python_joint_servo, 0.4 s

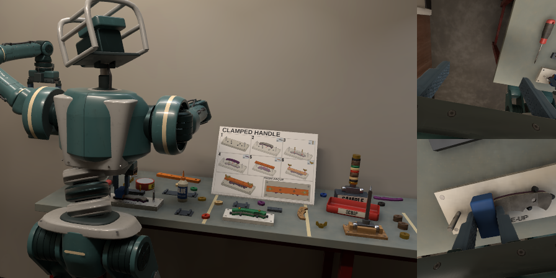R joints 91 2 -111 117 -99 72 -65, 254 43 850, 1 0 -100, 4 -100 0, 30. L joints -3 120 17 99 121 -97 16, 367 431 1155, 0 0 -100, 0 -100 0, 110. Torso joints 383. Base. Camera -1151 -572 1388, 96 20 -21, 21 -98 5
right.servo_j([1.587, 0.031, -1.929, 2.041, -1.731, 1.250, -1.143])
right.gripper.move(0.030)
left.servo_j([-0.057, 2.088, 0.299, 1.720, 2.120, -1.697, 0.279])
left.gripper.move(0.110)
torso.move(0.383)
base.move(0.000, 0.000, 0.000)

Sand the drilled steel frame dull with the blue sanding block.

right.servo_j([1.633, 0.345, -2.034, 2.299, -1.845, 1.205, -1.183])
right.gripper.move(0.021)
left.servo_j([-0.058, 2.088, 0.299, 1.718, 2.120, -1.697, 0.278])
